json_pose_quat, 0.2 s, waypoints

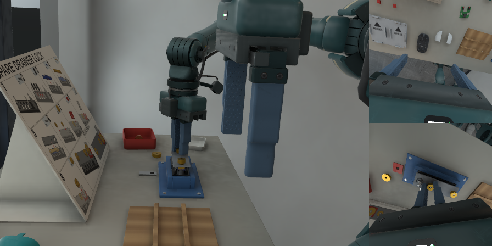R 455 -200 70, 0 0 -100, -56 83 0, 16. L 438 342 253, 0 0 -100, 0 -100 0, 110. Base. Camera 521 709 360, -8 -97 -25, -100 7 5
{"right": {"position": [0.455, -0.200, 0.070], "rotation": [0.001, -0.295, 0.955, 0.000], "gripper": 0.016}, "left": {"position": [0.438, 0.342, 0.253], "rotation": [0.000, -1.000, 0.000, 0.000], "gripper": 0.110}, "base": [0.000, 0.000, 0.000]}

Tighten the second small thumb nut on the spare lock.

{"right": {"position": [0.456, -0.200, 0.070], "rotation": [0.000, -0.064, 0.998, -0.001], "gripper": 0.000}}
